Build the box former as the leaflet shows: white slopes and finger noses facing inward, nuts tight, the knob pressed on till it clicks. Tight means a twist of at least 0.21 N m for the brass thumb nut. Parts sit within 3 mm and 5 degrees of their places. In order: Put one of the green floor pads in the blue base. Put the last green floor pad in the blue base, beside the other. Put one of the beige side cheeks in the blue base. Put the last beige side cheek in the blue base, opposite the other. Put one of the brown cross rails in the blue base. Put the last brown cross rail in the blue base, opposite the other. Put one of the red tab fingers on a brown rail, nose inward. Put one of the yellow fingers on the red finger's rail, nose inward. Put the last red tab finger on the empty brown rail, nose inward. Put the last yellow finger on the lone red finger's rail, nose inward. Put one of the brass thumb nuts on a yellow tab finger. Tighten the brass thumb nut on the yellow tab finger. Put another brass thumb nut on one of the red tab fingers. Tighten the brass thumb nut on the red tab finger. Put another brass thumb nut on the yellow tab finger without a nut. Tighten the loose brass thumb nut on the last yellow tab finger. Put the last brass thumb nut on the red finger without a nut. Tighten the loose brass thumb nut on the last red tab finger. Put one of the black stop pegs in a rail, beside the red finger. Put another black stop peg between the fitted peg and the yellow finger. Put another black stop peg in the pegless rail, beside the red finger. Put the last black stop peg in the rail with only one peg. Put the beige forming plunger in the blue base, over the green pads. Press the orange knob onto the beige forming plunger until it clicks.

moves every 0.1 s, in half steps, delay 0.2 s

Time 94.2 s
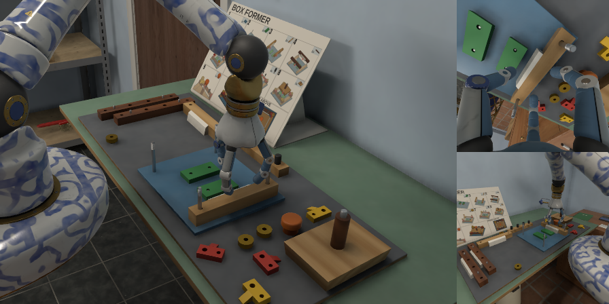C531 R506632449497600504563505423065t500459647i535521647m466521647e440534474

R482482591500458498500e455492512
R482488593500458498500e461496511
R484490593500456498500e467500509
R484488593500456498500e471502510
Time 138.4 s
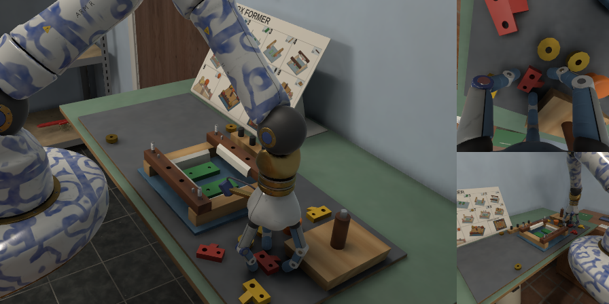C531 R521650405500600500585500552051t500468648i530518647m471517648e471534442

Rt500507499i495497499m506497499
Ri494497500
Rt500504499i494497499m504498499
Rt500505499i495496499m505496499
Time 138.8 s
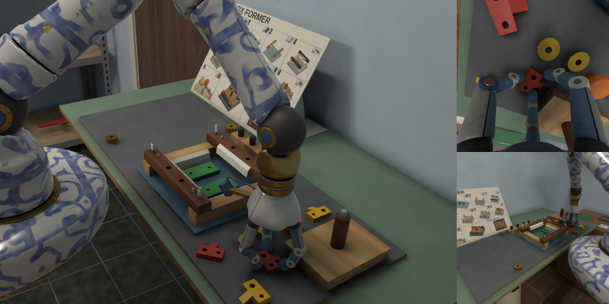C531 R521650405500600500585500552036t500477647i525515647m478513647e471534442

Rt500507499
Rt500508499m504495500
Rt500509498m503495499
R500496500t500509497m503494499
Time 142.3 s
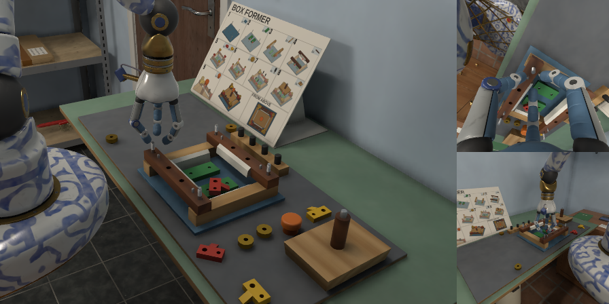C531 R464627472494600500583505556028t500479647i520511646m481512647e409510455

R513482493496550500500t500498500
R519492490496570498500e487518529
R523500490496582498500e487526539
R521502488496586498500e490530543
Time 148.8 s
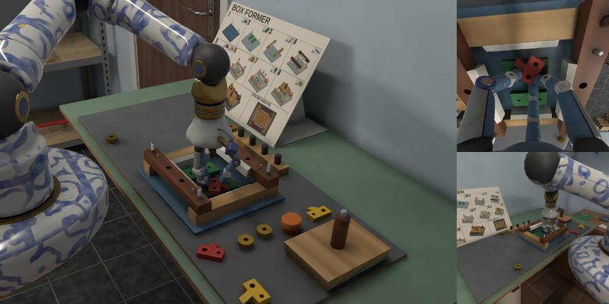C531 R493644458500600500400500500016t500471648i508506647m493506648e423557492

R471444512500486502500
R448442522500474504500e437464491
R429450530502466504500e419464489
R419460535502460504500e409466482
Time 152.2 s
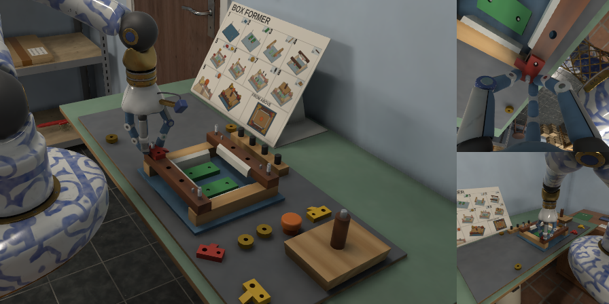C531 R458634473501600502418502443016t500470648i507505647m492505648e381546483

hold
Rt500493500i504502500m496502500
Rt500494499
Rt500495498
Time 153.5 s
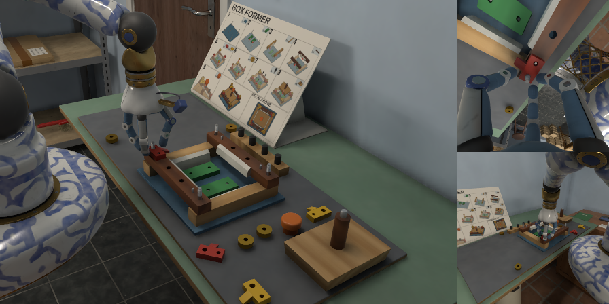C531 R458633473501600502418502443029t500462647i513508647m487508647e381545482

R500478500
R500488500
hold
hold
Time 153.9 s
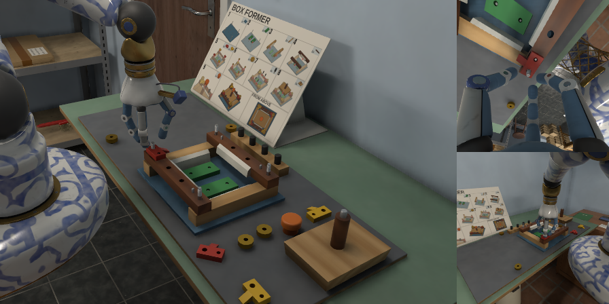C531 R458629473501600502418502443029t500462647i513508647m487508647e380543481

R509488487t500509500i512507500m488507500
R519478468t500507500i514508500m486508500e522492504
R535482443
R549490422
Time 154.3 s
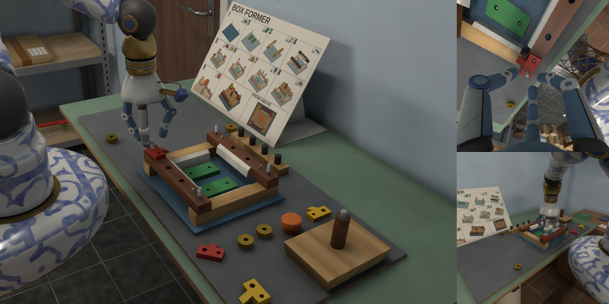C531 R460626470502600502418502443037t500468647i520512647m479512647e382542481

R560494409498500502500m498501500
R563496403
R561496403
R561496403e611484490
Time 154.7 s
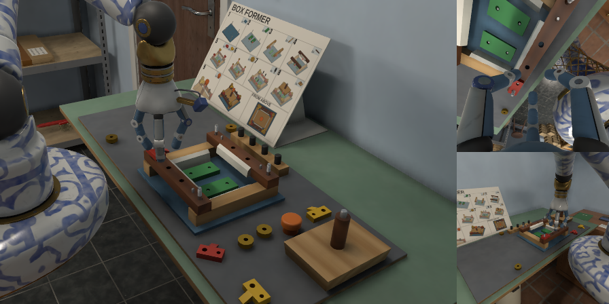C531 R471625454501600502418501443046t500469647i527516647m473515647e396538482

R563498403498502500500e614492486
R562504405
R560514405
R560524405
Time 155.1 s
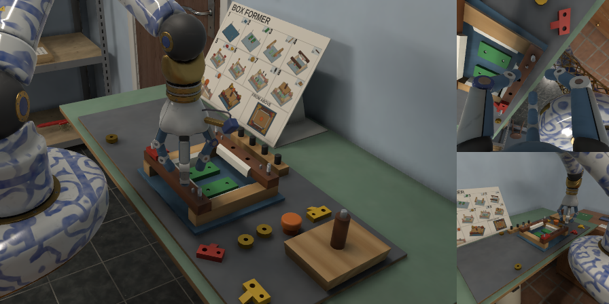C531 R484624433500600501417501444046t500469647i527516647m473515647e421533479

R560532407e612520457
R560534409
R560536409
R560536409498502498500
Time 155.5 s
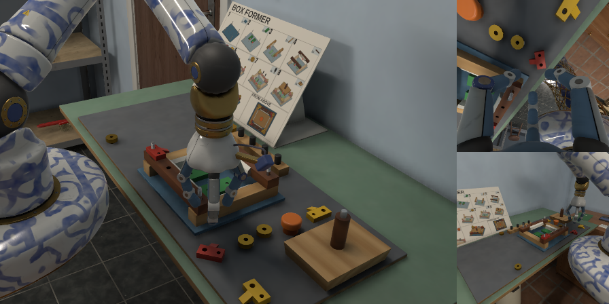C531 R497630412500600501417500444046t500469647i527516647m473515647e447534470

R556538414e585542443
R551538424498500498500
R537538445
R523534470
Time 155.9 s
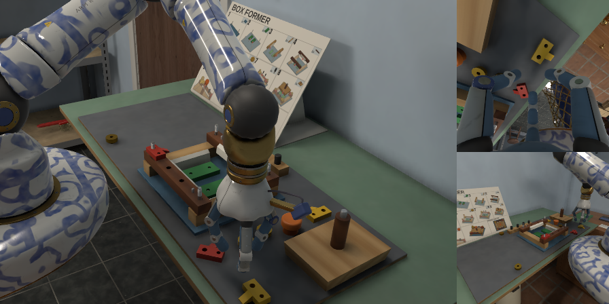C531 R510638393499600501417500445046t500469647i527516647m473515647e468541457

R509520489
hold
R500500500
hold
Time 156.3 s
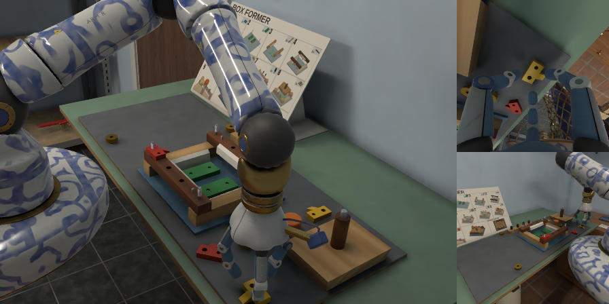C531 R514644387500600501417500445046t500469647i527516647m473515647e476547450

hold
hold
R500500500
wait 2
R500510496500502500500
R499522492
R499526494
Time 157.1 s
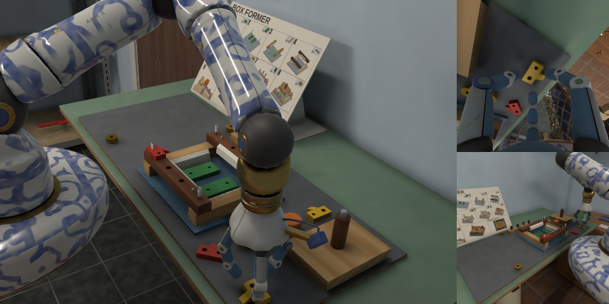C531 R514644387500600500417501445046t500469647i527516647m473515647e476547450

R500524498
R500514500
hold
R500500500
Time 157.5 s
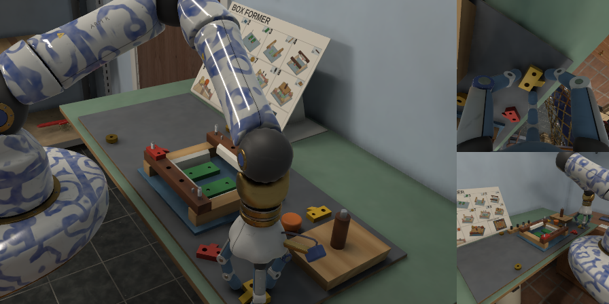C531 R514650386500600500416500445046t500469647i527516647m473515647e478549449

hold
Rt500506500i495497500m505497500
hold
Rt500507500i495497500m505497500
Rt500506500i496497500m504498500
Rt500506500
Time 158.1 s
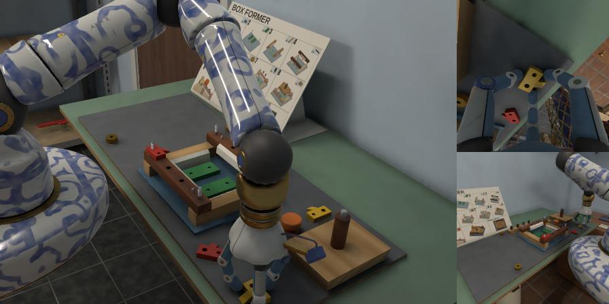C531 R514650386500600500416501445037t500474647i523514647m477513647e478550449

Rt500508499i495496499m505497499
Rt500509498i493495498m506495498
Rt500511497i493494497m507493497
Rt500512495i494493497m505492497
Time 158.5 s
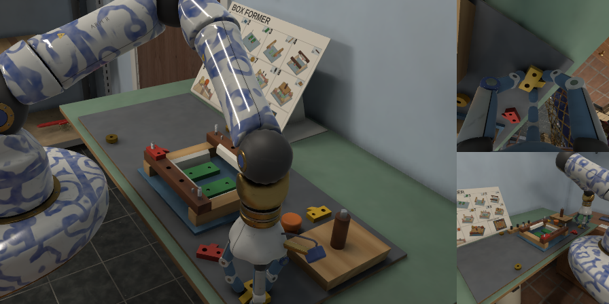C531 R514650386500600500416501445033t500477648i521513648m479513647e478550449

Ri497492497m504491497
Rt500511494i498491497m503491497
hold
hold
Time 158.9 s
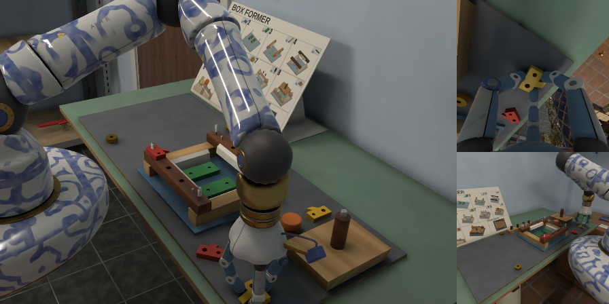C531 R514650386500600500416501445029t500478648i519513647m481513647e478550448

R498480504500496500500
R495462508500486500500e483480513
R490456521498462502500
R485462533498440502500
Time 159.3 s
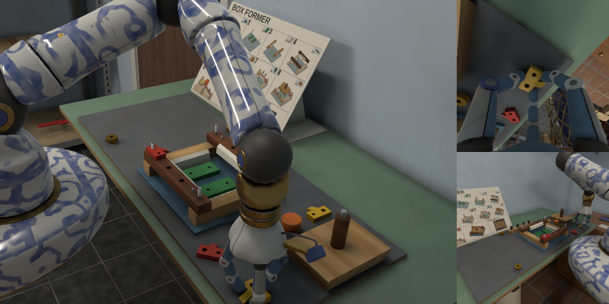C531 R514647386501600500418501443030t500477647i520512647m481512647e476547450

R480468540500426502500
R478474544500420502500e456456518
R478476544500418502500e454460518
R478476544500418504500
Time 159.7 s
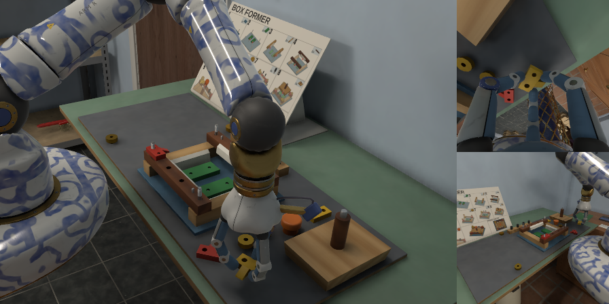C531 R511640392500600499446500416030t500477647i520512646m481512647e470540453

R478476544500418504500
R478476544500418504500
R478476544500418504500e450458502
R478476546500418504500e450460500
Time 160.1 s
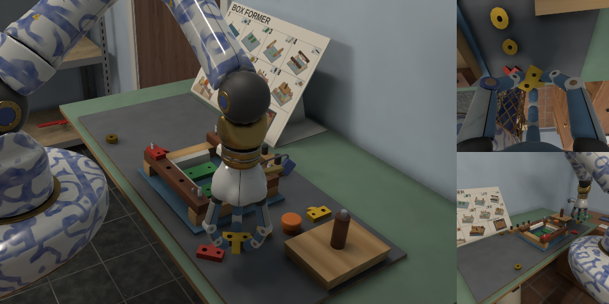C531 R505634403500600498512498401029t500477647i520512646m481512647e456528455

R480476546500420504500e448460494
R478476544502418504500e449460486
R478476544502418504500e449462482
R478476544500418504500e452464480
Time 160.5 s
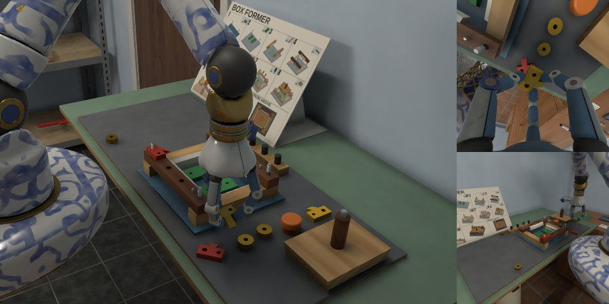C531 R500629413500600497568498426029t500477647i520512646m481512647e445519454

R480480544500418504500e456468478
R480484546500418504500
R478488546500418504500
R478492546500418504500
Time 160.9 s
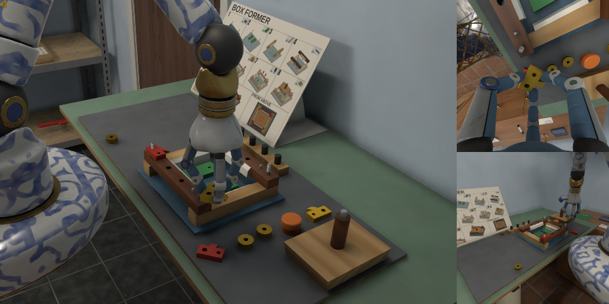C531 R495624423499600496598500480029t500477647i520512646m481512647e434511449

R480498542501422506500
R483504539501430506500e489490487
R487516529500450504500
R492524517500472502500
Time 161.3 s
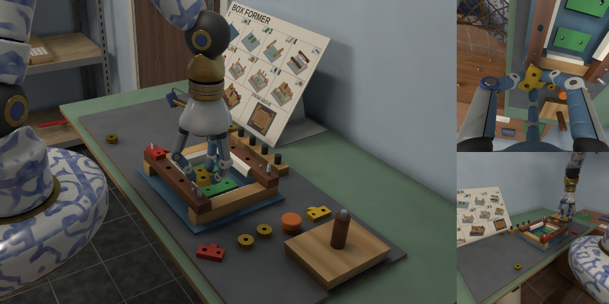C531 R491623431499600496594502533029t500477647i520512646m481512647e430508444

R497516506
R498504500502498500500
hold
hold
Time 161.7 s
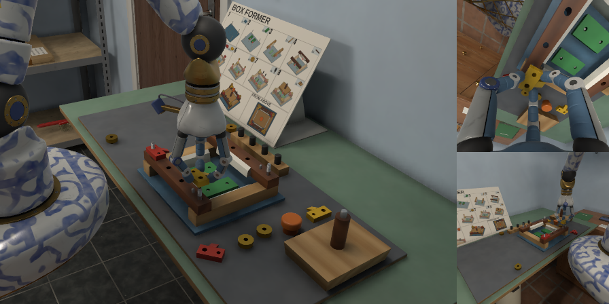C531 R489626436498600495583504556029t500477647i520512646m481512647e431508445

hold
hold
hold
R502502496498504500500
R503504494496506502500
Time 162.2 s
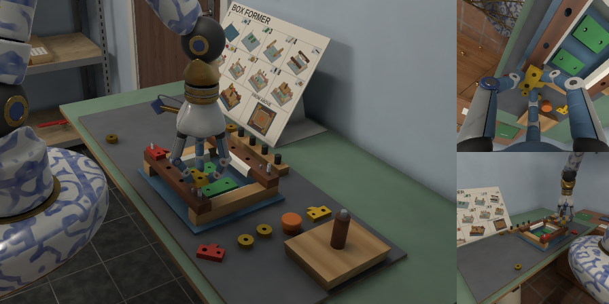C531 R489626436498600496583504556029t500477647i520512646m481512647e431508445

R500506496498506502500
R500508498
R500512498500500500500
R500514500
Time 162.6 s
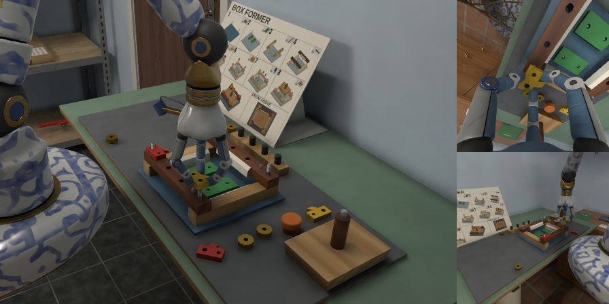C531 R489628435497600494585505553029t500477647i520512646m481512647e432509446

R500516502
R500516502
R500516500
R500518500
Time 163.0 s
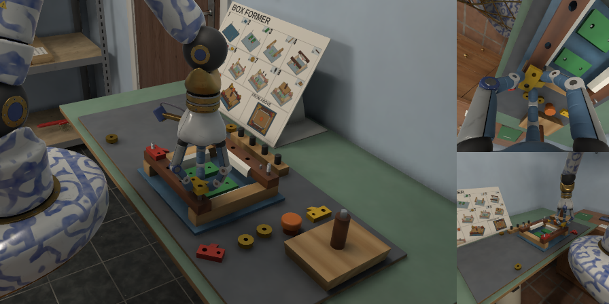C531 R489631435497600494585505553030t500477647i519512646m481512647e434511448

R500514498506500499500
R500510496510500497500
hold
hold
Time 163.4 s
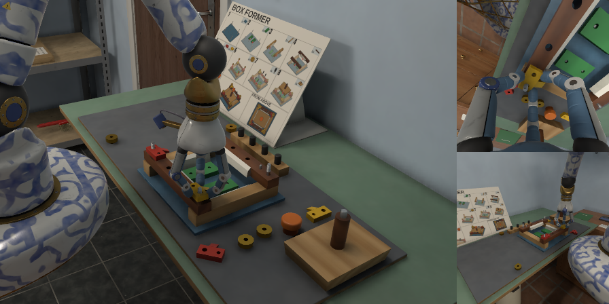C531 R489634435498600497585503553030t500477647i519512646m481511647e436511448

hold
hold
R500500500t500502500i501500500m499500500
Rt500501500i500500501m499500500
Rt500499500i501500500
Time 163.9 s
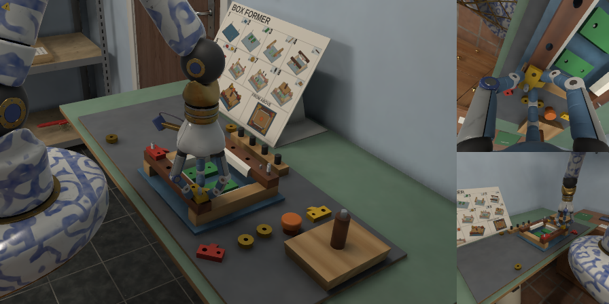C531 R489635435499600499585502553030t500476647i520512646m481512647e437511446

R500496500i501500500m499500500
R500482500t500499499i502500499
R500464498500498500500t500498500i503501500m498501500
R503450486502488500500t500495500i506502500m494503500
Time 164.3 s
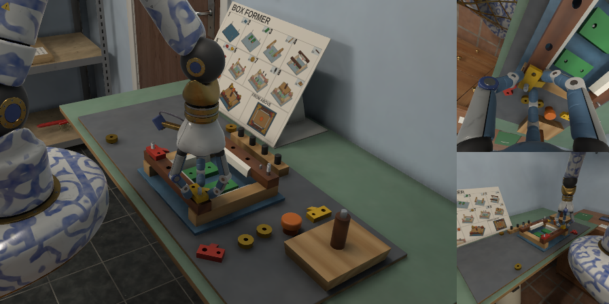C531 R489634435499600499585502553033t500474648i520513647m480513647e437511446

R507448470502474500500t500494499i506503500
R512468453500460500500t500496499i504502500
R515490441500450500500
R517506445500452500500m499500500
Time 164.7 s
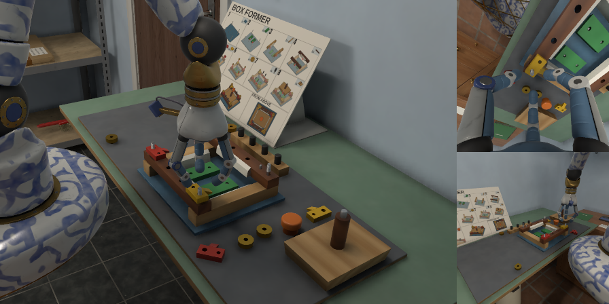C531 R490624430499600500576501564044t500469647i526515647m475515647e432506439

R514518451500458500500t500501500e531508495
R510538457498462500500
R510556459498462500500
R509566461500466498500
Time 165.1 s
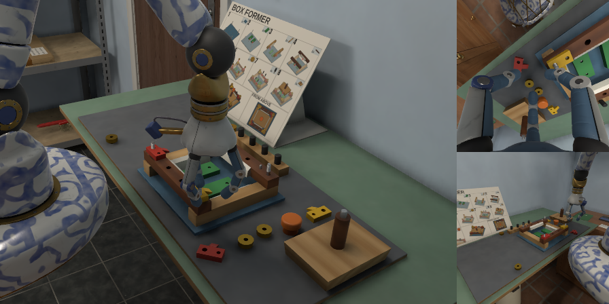C531 R494628417499600500547500588045t500469646i527515647m474516647e439507434

R509566467500472498500
R506554478500482498500
R503540488500492498500
R500520496
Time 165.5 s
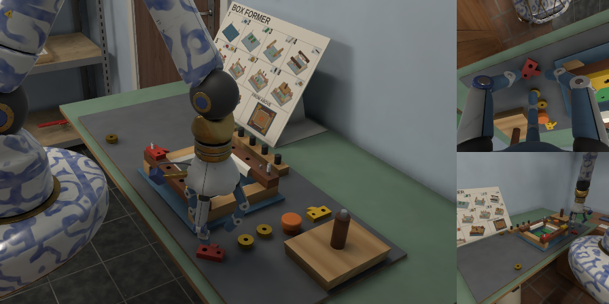C531 R496641411500600500529500596045t500469646i527515647m474516647e450512432

R500504500500498500500
hold
hold
hold
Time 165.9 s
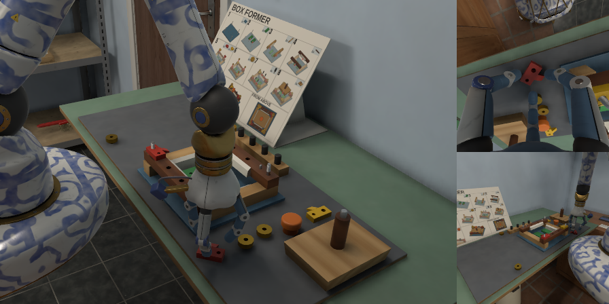C531 R496644410500600500526500597045t500469646i527515647m474516647e455514431

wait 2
R500510502
R498522504
R500526502
R500522500
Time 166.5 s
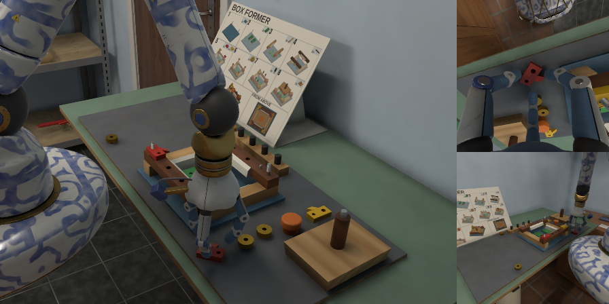C531 R496646410500600500526500596045t500469646i527515647m474516647e455515431

R500512500
R500504500
hold
hold
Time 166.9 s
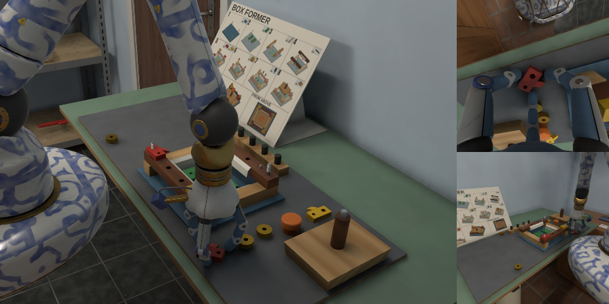C531 R496650410500600500526500596045t500469646i527515647m474516647e459517430

Rt500506501i496498501m505497500
hold
Rt500507500i495497500
Rt500506499i495497499m504498499
Rt500506499i496497499m503498500
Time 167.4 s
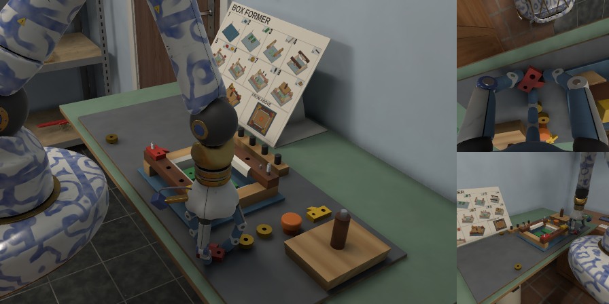C531 R496650411500600500526500596037t500474647i524514647m477513647e459517430

Rt500509498i494496498m504497499
Rt500510497i494495498m504495499
Rt500511497i494494498m504494499
Rt500511496i495492498m504492499
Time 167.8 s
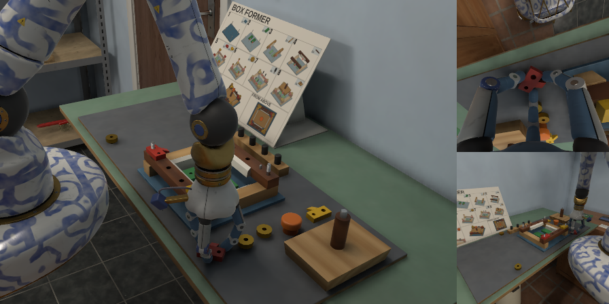C531 R496650411500600500526500596032t500477647i521514647m479514647e459517430

Rt500512495i497490498m504491498
Rt500512494i497490497m504490497
hold
R500496500
R500478500500502500500
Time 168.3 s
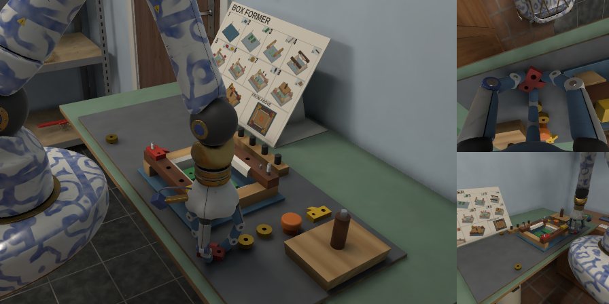C531 R496650411500600500526500596030t500478647i519513647m480513648e459517430

R502460502500508500500e469482515
R505448510500528500500
R512442519500548498500
R516448525500566498500
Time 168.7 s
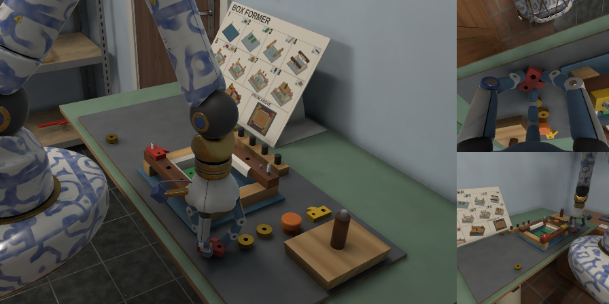C531 R496645411500600500529500596030t500477647i519512647m480512647e455515431

R518456530500578500500
R519462532500582500500e476504544
R519464532500584500500e478508546
R519468532502584498500e480510544
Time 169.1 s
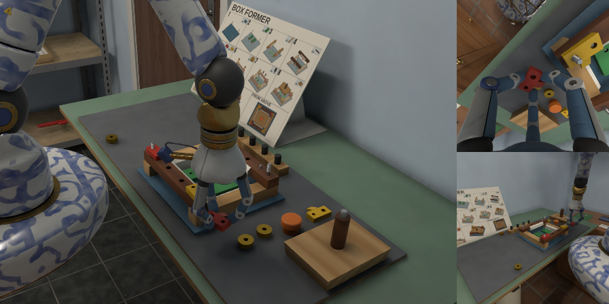C531 R499634416501600500568499573030t500477647i519512647m480512647e447512438

R519472534502584498500
R519480534502586498500
R519488534502588498500
R519492534502588498500
